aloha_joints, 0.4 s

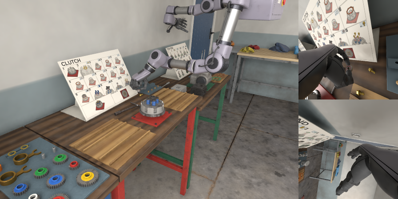R joints 71 -4 17 104 97 -152, 643 -365 338, -59 -67 -45, 68 -71 16, 96, tips 15 -12 123, 26 105 124, 5 106 125, -16 106 122, -40 102 103. L joints -1 10 88 -21 -65 59, 450 418 56, 1 1 -100, -63 -78 -1, 7, tips 16 -30 108, 22 -59 110, 5 -44 64, -12 -42 57, -28 -39 52. Torso joints 599. Base. Camera -322 1226 492, 59 -70 -40, -76 -65 2
[-0.023, 0.179, 1.544, -0.374, -1.133, 1.024, 0.07, 0.016, -0.030, 0.108, 0.022, -0.059, 0.110, 0.005, -0.044, 0.064, -0.012, -0.042, 0.057, -0.028, -0.039, 0.052, 1.247, -0.067, 0.296, 1.816, 1.686, -2.655, 1.00, 0.015, -0.012, 0.123, 0.026, 0.105, 0.124, 0.005, 0.106, 0.125, -0.016, 0.106, 0.122, -0.040, 0.102, 0.103, 0.599, 0.000, 0.000, 0.000]

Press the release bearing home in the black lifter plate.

[-0.165, 0.293, 1.783, -0.333, -1.402, 1.275, 0.00, 0.017, -0.037, 0.106, 0.022, -0.054, 0.106, 0.005, -0.044, 0.064, -0.012, -0.043, 0.056, -0.027, -0.040, 0.052, 1.244, -0.068, 0.302, 1.815, 1.687, -2.658, 1.00, 0.015, -0.012, 0.123, 0.026, 0.105, 0.124, 0.005, 0.106, 0.125, -0.016, 0.106, 0.122, -0.040, 0.102, 0.103, 0.599, 0.000, 0.000, 0.000]
